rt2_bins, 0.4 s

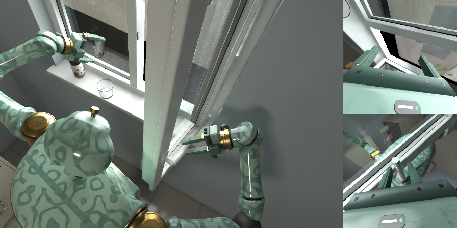R 319 -156 447, -58 66 -47, 3 -57 -82, 41. L 407 421 449, 82 -23 -52, 48 -21 85, 110. Camera -29 -257 1191, 47 26 -84, 64 -76 12

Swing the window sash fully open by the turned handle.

0 129 126 129 128 128 128 145 127 128 128 128 128 128 0
